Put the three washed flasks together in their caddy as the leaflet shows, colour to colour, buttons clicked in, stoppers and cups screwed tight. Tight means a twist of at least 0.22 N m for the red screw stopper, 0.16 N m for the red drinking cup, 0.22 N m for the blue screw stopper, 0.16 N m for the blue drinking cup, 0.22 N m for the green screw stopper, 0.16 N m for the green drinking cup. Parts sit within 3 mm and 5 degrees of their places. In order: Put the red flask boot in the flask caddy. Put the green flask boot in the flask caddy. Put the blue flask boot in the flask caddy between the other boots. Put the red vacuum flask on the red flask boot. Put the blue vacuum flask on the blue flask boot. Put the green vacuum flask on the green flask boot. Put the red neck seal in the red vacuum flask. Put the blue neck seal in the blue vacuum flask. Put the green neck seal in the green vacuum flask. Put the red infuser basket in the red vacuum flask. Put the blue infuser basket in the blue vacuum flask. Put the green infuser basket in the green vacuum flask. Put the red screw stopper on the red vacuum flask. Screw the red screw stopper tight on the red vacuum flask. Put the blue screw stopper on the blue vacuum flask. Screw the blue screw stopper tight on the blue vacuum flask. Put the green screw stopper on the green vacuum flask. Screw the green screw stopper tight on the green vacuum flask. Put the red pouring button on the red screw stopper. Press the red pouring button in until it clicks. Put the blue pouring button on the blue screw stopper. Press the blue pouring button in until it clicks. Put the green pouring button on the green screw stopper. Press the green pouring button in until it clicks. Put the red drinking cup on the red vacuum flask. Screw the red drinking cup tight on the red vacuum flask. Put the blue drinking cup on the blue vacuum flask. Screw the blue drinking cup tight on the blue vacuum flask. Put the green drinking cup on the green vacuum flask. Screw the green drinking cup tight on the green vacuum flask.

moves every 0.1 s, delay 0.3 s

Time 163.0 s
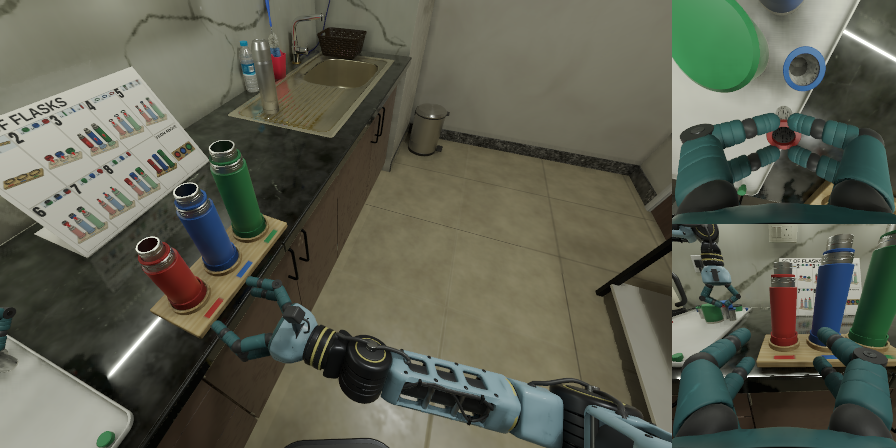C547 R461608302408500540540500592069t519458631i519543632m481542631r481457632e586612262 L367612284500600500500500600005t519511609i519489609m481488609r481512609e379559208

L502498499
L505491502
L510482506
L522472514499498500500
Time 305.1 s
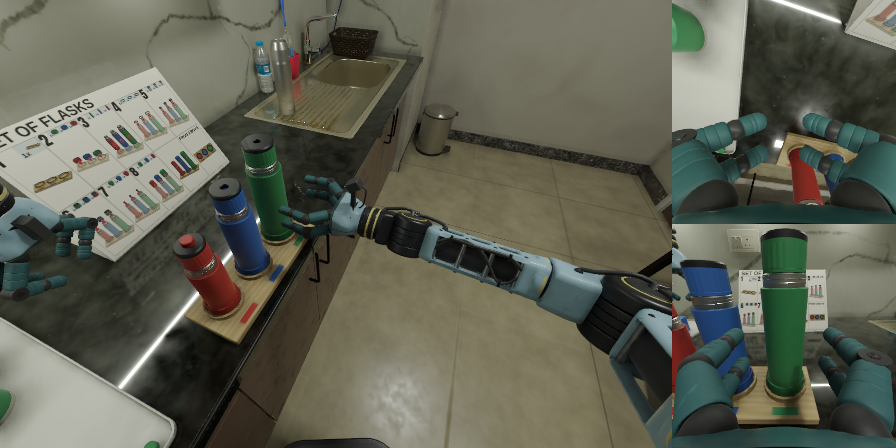C547 R483593352408500539539500592082t519451631i519549631m481548631r481451631e596584287 L389594308502600500492500600030t519524609i519477609m481477609r481523609e374552235

L431530502500454502500
L431530502501455502500
L431531502501458502500
L433530501501462502500
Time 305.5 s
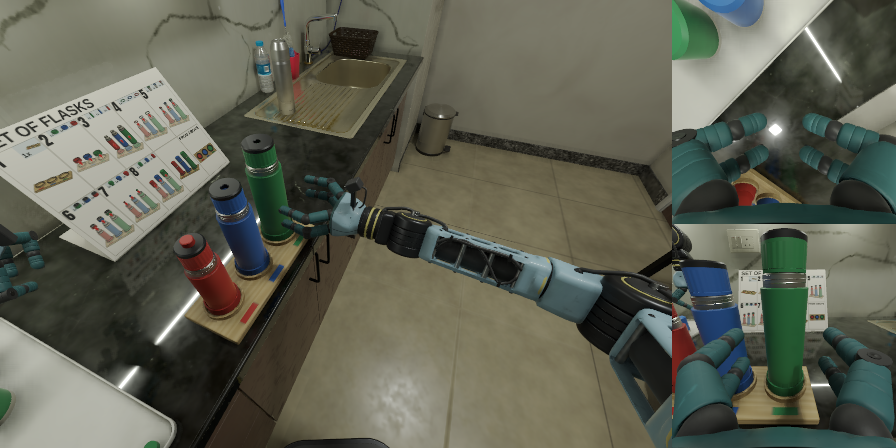C547 R483593352408500539539500592082t519451631i519549631m481548631r481451631e596584287 L364605309502600499438502579030t519524609i519477609m481477609r481523609e374553233

L438529501500470502500
L446526501500477502500
Re499501501 L462523501501487503500e504500528
L477518501501494503500
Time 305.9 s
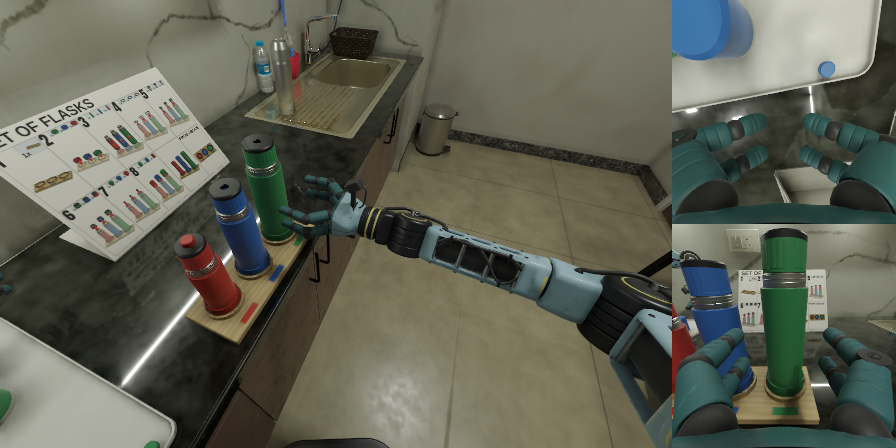C547 R483593352408500539539500592082t519451631i519549631m481548631r481451631e596584287 L340616309502600499411502545030t519524609i519477609m481477609r481523609e374553240

L489509500
L496503499
hold
hold
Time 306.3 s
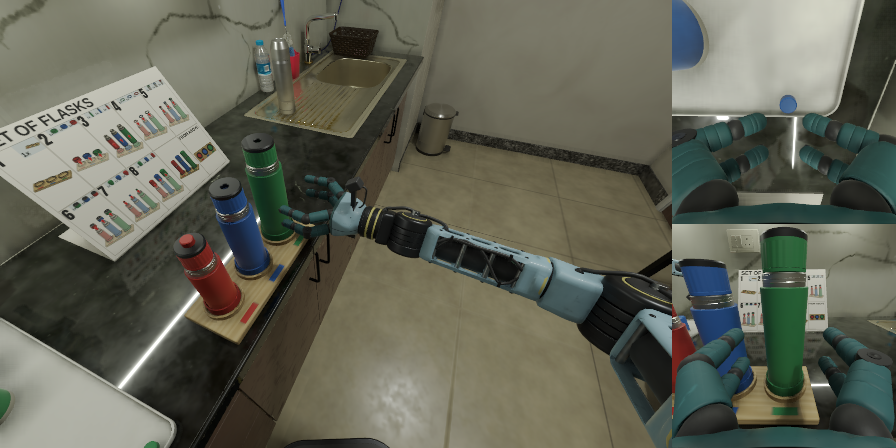C547 R483593351408500539539500592082t519451631i519549631m481548631r481451631e597584286 L332622310501600500407501537030t519524609i519477609m481477609r481523609e375553248

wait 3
L501499499
hold
hold
L501508499
L502516499
L501518499
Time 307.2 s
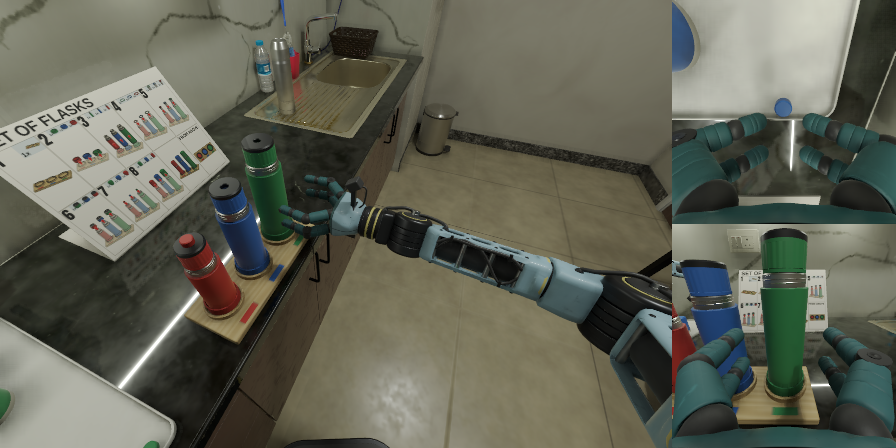C547 R483593351408500539539500592082t519451631i519549631m481548631r481451631e596584287 L331622310500600500407500537030t519524609i519477609m481477609r481523609e375553248

L501514499
L501508498
hold
hold
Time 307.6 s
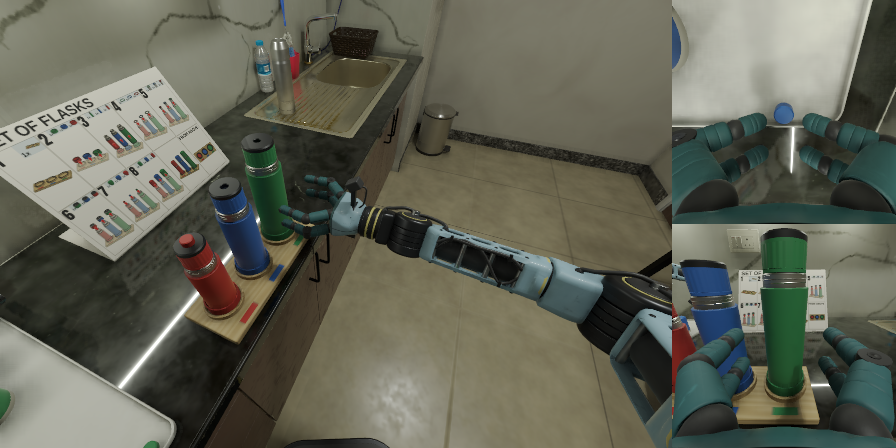C547 R483593351408500539539500592082t519451631i519549631m481548631r481451631e596584287 L331627310500600500407500537030t519524609i519477609m481477609r481523609e376554250

hold
Lt500495500i500505500m500505500r500495500
hold
Lt500495500i500505500m500505500
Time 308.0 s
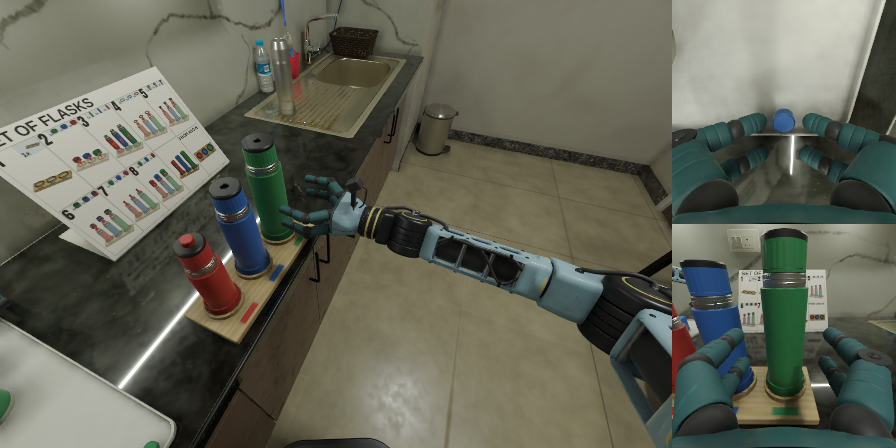C547 R483593351408500539539500592082t519451631i519549631m481548631r481451631e596584287 L331629310500600500407500537030t519524609i519477609m481477609r481523609e376555249

Lt500495500i500505500m500505500r500495500
Lt500495500i500505500m500505500r500495500
Lt500495500i500505500m500505500
Lt500501500i500500499m500505500r500495501
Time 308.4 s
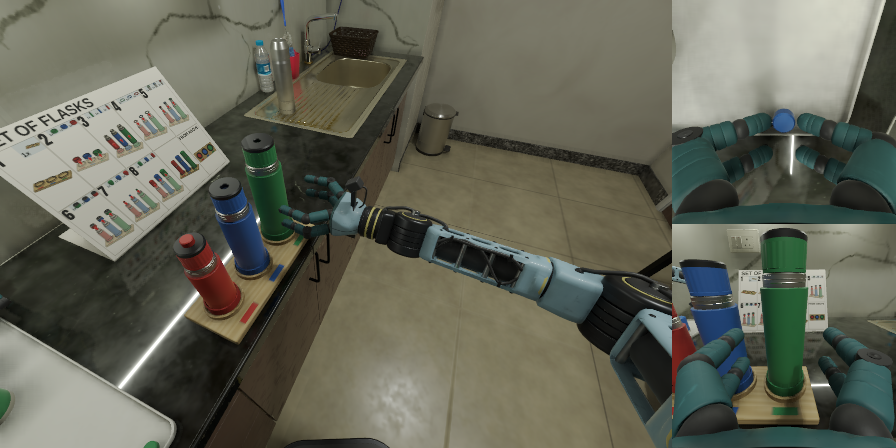C547 R483593351408500539539500592082t519451631i519549631m481548631r481451631e596584287 L331629310500600500407500537019t519518609i519482609m481482609r481518609e376554249

Li500500499m500505500r500496500
Lt500501499m500505500r500495500
Lm500505500r500495500
L501498499m500505500r500495500
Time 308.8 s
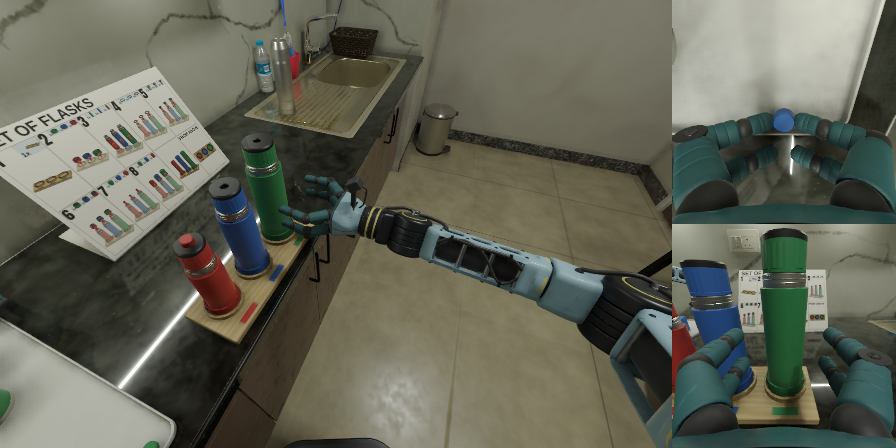C547 R483593351408500539539500592082t519451631i519549631m481548631r481451631e596584287 L331629310500600500407500537017t519517609i519484609m481489609r481513609e376554249

L501495499m500505500r500495500
L501491499r500495500
L501488499t500499500i500502499m500501499r500499499
L501487499t500498499i500503498m500501498r500499498
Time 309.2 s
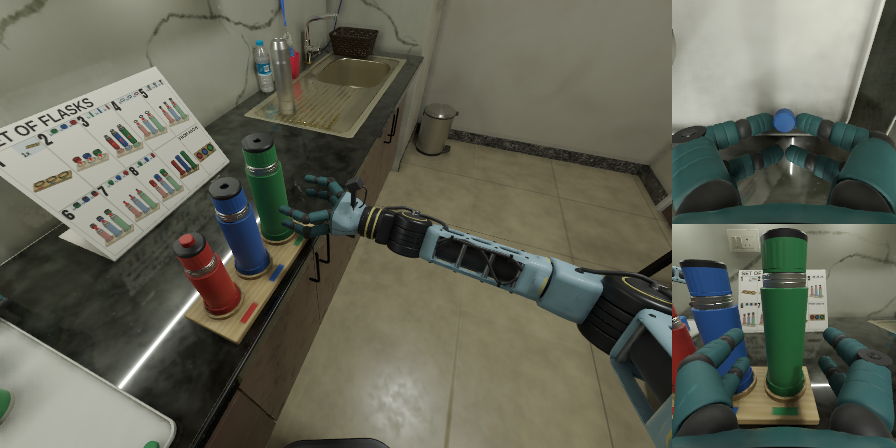C547 R483593351408500539539500592082t519451631i519549631m481548631r481451631e596584287 L331628310500600500407500537017t519517609i519484609m481494609r481507609e376554249

L501486499
L501486500t500498499i500503499m500502498r500498498
L501490499
hold
